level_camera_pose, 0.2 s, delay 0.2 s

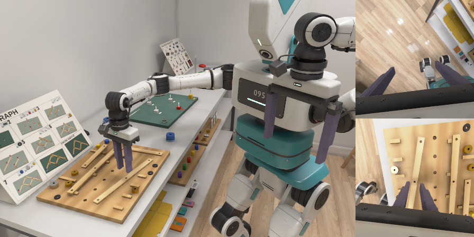R -205 587 830, 0 100 0, -84 0 54, 32. L 265 335 556, 0 100 0, -57 0 82, 128. Base. Camera 1442, -1 43 90, 100 2 0
R449647457500600500416500554032 L566584389500600500443500582128 B500500500

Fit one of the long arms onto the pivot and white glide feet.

R449653457
